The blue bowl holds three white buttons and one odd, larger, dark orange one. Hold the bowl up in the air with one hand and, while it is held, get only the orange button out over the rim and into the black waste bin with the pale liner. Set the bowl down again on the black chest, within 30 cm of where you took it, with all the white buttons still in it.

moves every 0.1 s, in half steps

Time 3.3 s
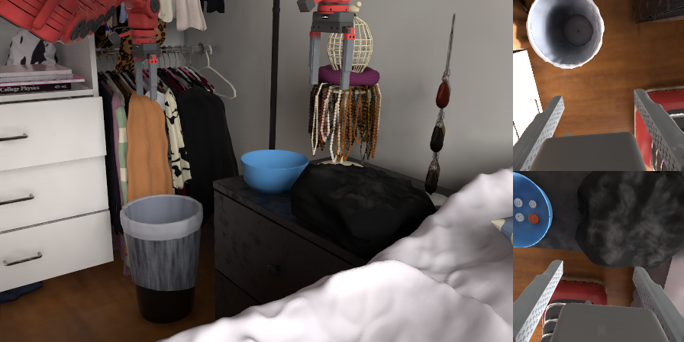C518 R539534513500600500559500419080e502460480 L425556598500600500559500419080e406493553

R496498494500500500460 L500498498500500500460
R498498498500496496460e504520492 L510496498500498500460
R490498504504492496460e505546478 L526492497500494500460e518500501
R480502507508488494460e501560470 L542488498500490498469e544492504
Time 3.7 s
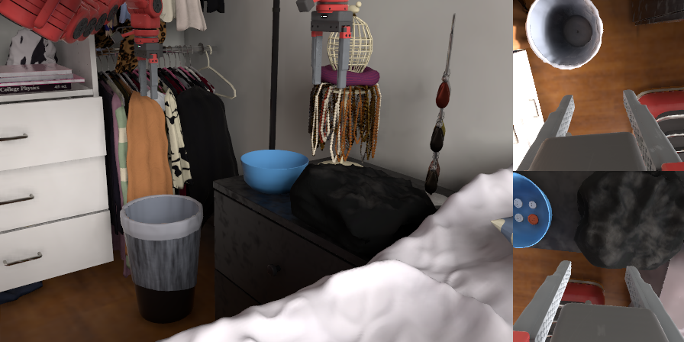C518 R538533513502600500561499421054e502464479 L428555598500600500560500420049e408493553

R471504513510484494500e493554470 L558484494498486498500e536494501
R463504521514476491500e481546471 L582478491498480496500e584472499
R457500530516468489500e469540471 L605468484496474496500e607444486
R451502536521464487500e459542470 L617462473496468496500e629418471
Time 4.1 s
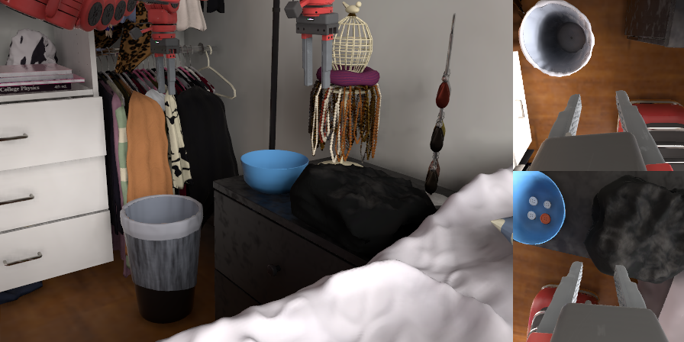C518 R532534518507599509572501430036e499473473 L442552597503600498570497428039e419489553

R450502538521462485500e449546480 L618456459496468498500e621400467
R448500538523464485500e443548484 L614452446496468498500e608392462
R446498538523464485500e438546490 L608448438496468498500e588404461
R448498538521464485500e434542495 L605444434496468496500e570426459
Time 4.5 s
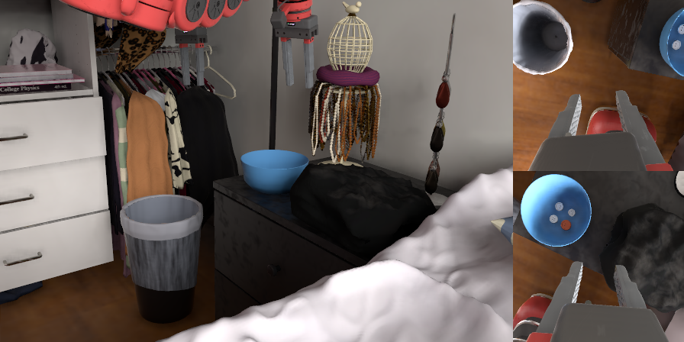C518 R524535525513596524585502448036e489481470 L461544589505600496582494443039e437472547

R450494540523462483500e426544507 L599442430496468496500
R448496542521462485500e415550525 L597440428496468496500
R446498540521462485500e411552533 L593440426496468496500
R446502538521464485500e415548533 L591440423496468496500
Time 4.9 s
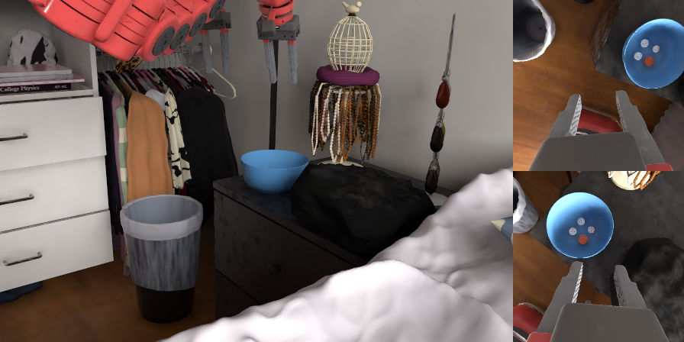C518 R516534532514591539595499468036e474489473 L478534577508600495591491460039e446463539

R447502536521464483500e421542527 L589440421496468496500
R449500536521464483500e431538519 L587440419494468496500
R447500536519464483500e441538518 L587440419494468496500
R446500538519464483500e449536512 L587440419494468496500
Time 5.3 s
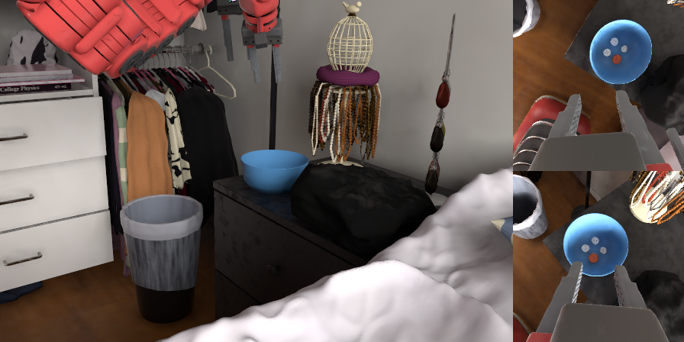C518 R507534538513584552599493488036e462495477 L493525564511599494597488478039e454457530

R445502536519464483500e470522507 L589440421496468496500e542472460
R447498536521464483500 L589440423496468496500e541472466
R445496536521466485500e472544505 L587442427496470496500e539468471
R442498538514478489500e472552511 L577450435496472496500e535470481
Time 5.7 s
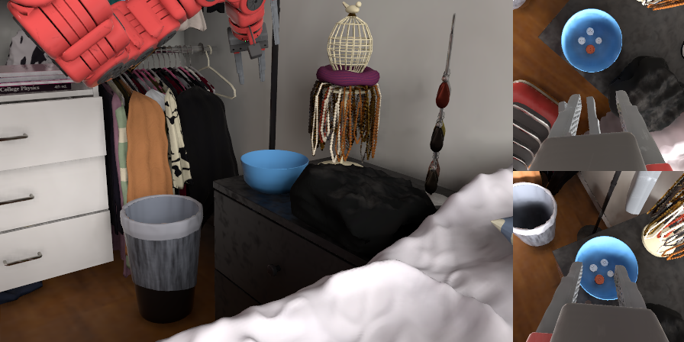C518 R498535544508577564598484507036e454500477 L508515551514599495599486497039e461452523

R447498536508488492500e475536515 L558460450496478496500e524468491
R461500525 L535476469e514480499
L515488485498494498500
R494498502500500500500
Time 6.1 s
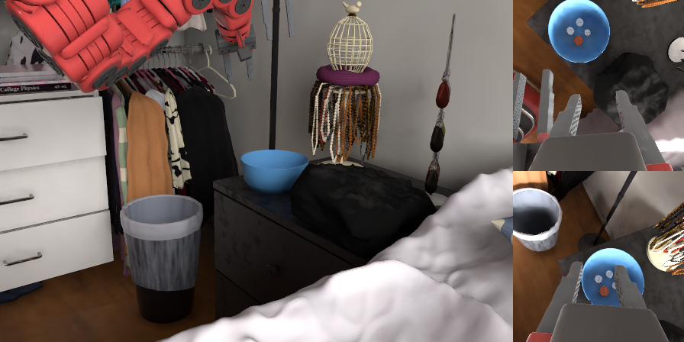C518 R492535548507575565598482510036e449505479 L515511546515599494599485504039e464448521

hold
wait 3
R498496498 L498496498
R498494496 L498496496
L496496496
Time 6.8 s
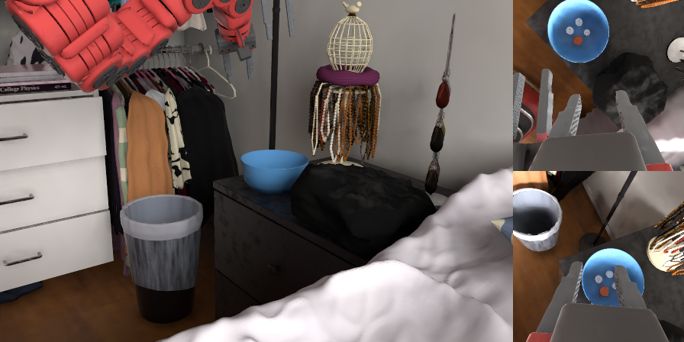C518 R492535548507575565598482510036e449504479 L515511546516599494599484505039e464448521

L496496496
hold
R500498498
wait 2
R498502498 L498502498
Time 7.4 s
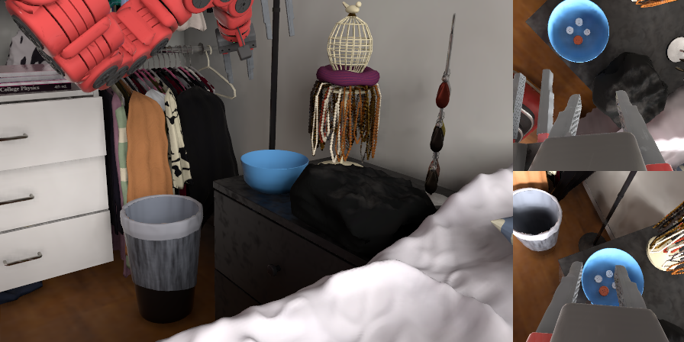C518 R492535548507575565598482510036e450504479 L515511546516599494599484505039e464448521

R498510498e506514500 L498510498e500510504
R498524500e506528500 L498524496e502524504
R498538500e506542500 L498538498e500538504
R498550500e504552498 L498550498e500548504
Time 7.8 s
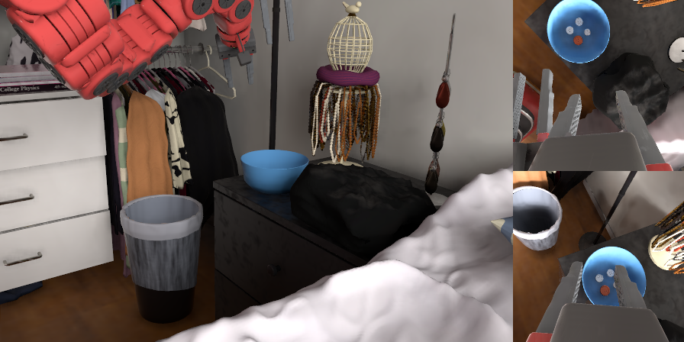C518 R492539548507575565598482510036e450508479 L515514546516599494599484505039e464452521

R498562498e504562498 L498564498e500560504
R500564498e504566498 L498566498e500564502
R500562498e504564498 L498564498e500564502
R498556500e504560498 L498556498e500558504
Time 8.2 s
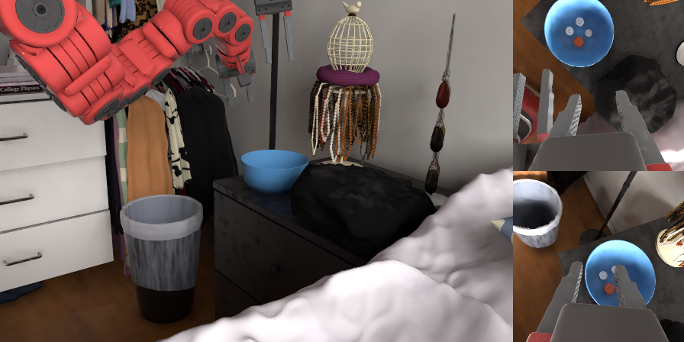C518 R492550548507575565598482510036e449519479 L515526546516599494599484505039e464463521

R498556500e504560498 L498556498e500558504
R498556498e504560500 L496556498e500556504
R500554498e506560500 L496556498e500554504
R498556498e504560500 L498556498e500554504
